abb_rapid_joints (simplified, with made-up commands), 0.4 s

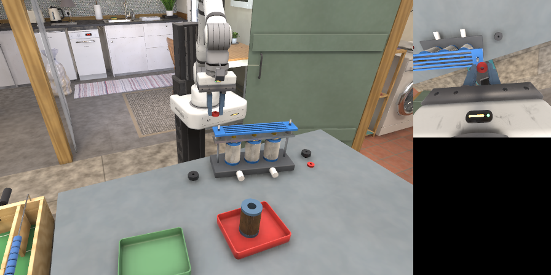R joints 23 18 96 -1 66 -5, 529 -204 233, -1 -1 -100, -31 -95 1, 25. Torso joints 494. Camera 1187 -577 583, -76 40 -51, 46 89 0
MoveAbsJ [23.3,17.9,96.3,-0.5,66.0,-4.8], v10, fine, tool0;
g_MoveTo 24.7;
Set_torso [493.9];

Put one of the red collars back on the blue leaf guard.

MoveAbsJ [22.0,18.0,96.4,-0.3,65.9,-3.6], v40, fine, tool0;
g_MoveTo 1.1;
